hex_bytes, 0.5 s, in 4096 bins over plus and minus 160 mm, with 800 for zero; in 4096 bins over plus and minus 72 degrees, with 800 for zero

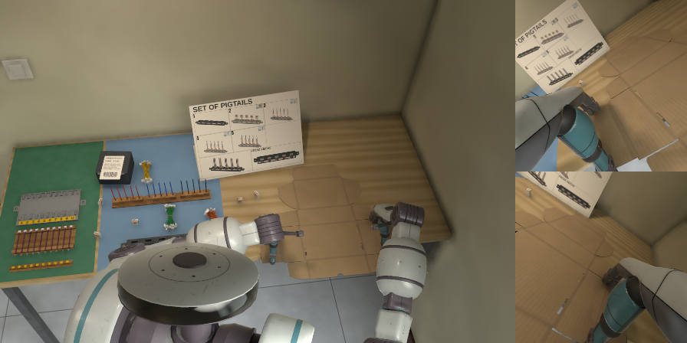R 458 1574 1002, 2 99 -11, -11 11 99, 119, tips 21 -14 152, 30 130 154, 5 131 154. L 64 1574 955, 1 99 -11, 12 -11 -99, 119, tips 21 14 152, 30 -130 154, 5 -131 155. Base. Camera 2403, 1 78 63, 100 -1 0

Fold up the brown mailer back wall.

A3259168977C7E07A80008008008008008008007F18017FF7D264F4EF757AB5783000800800800800800800800800800800800800
